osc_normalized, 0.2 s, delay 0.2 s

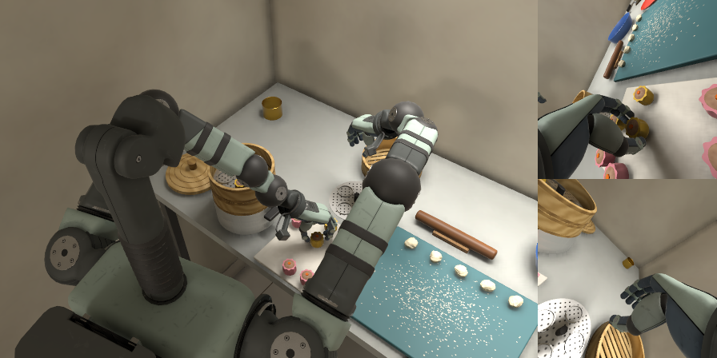R 662 -99 159, 6 12 -99, 50 86 13, 30, tips 12 18 104, 18 60 105, 3 61 105, -11 61 102. L 461 -74 34, 0 0 -100, -64 77 1, 34, tips 12 -16 104, 20 -62 105, 5 -63 105, -8 -33 55. Base. Camera -239 -384 1022, 60 36 -72, 45 -89 -7

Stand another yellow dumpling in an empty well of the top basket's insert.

[0.000, 0.000, 0.000, 0.000, 0.000, 0.000, 0.25, 0.000, 0.000, 0.000, 0.000, 0.000, 0.000, 0.000, 0.000, 0.000, 0.000, 0.000, 0.000, 0.000, 0.000, 0.000, 0.000, 0.000, 0.000, 0.38, 0.000, 0.015, 0.001, 0.001, -0.007, 0.001, 0.000, 0.022, 0.000, 0.000, 0.000, 0.000, 0.000, 0.000, 0.000]
